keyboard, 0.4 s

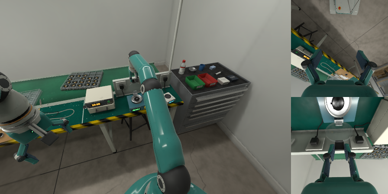R -91 510 738, -11 93 35, -96 0 -28, 28. L -292 358 159, 0 100 0, -48 0 -88, 96. Camera 725, 0 69 73, 100 0 0

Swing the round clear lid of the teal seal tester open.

R> a1 w2 x3
